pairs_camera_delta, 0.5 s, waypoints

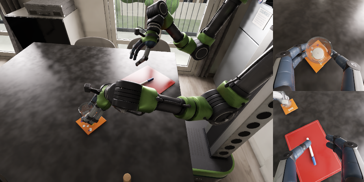R -4 -153 706, -55 72 42, -36 -66 66, 39, tips 0 -29 146, 12 27 147, -12 28 147. L -183 80 559, -70 52 49, -3 -70 71, 51, tips 0 34 145, 12 -34 146, -12 -33 146. Camera 1399, 2 -71 -70

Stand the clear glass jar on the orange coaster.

R: position x=+0 y=+0 z=+0 grip=+1 thumb thumb_x=+0 thumb_y=+0 thumb_z=+0 index index_x=+0 index_y=+0 index_z=+0 middle middle_x=+0 middle_y=-1 middle_z=+1 | L: position x=+0 y=+6 z=+5 rotation rx=+0.0 ry=-0.1 rz=+0.1 grip=-15 thumb thumb_x=+0 thumb_y=-10 thumb_z=-2 index index_x=+0 index_y=+10 index_z=-2 middle middle_x=+0 middle_y=+10 middle_z=-2
